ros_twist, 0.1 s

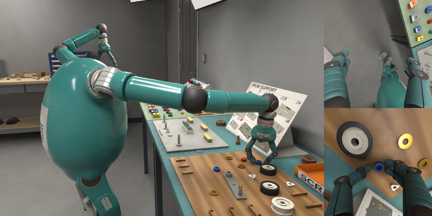R 498 -549 18, -3 6 -100, -56 82 7, 30, tips 0 -24 145, 12 23 146, -12 23 146. L 249 542 347, 5 2 -100, 65 -76 2, 126, tips 0 75 145, 12 -74 147, -12 -74 147. Base. Camera -294 -1164 469, 48 84 -24, 86 -50 -2

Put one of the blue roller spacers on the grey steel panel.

right_twist: {linear: {x: 0.000, y: 0.000, z: 0.000}, angular: {x: 0.00, y: 0.00, z: 0.00}}
right_gripper: {position: 0.016}
right_thumb: {thumb_x: 0.000, thumb_y: 0.070, thumb_z: 0.000}
right_index: {index_x: 0.000, index_y: -0.070, index_z: 0.000}
right_middle: {middle_x: 0.000, middle_y: -0.070, middle_z: 0.000}
left_twist: {linear: {x: 0.000, y: 0.000, z: 0.000}, angular: {x: 0.00, y: 0.00, z: 0.00}}
left_gripper: {position: 0.126}
left_thumb: {thumb_x: 0.000, thumb_y: 0.000, thumb_z: 0.000}
left_index: {index_x: 0.000, index_y: 0.000, index_z: 0.000}
left_middle: {middle_x: 0.000, middle_y: 0.000, middle_z: 0.000}
cmd_vel: {linear: {x: 0.000, y: 0.000}, angular: {z: 0.00}}
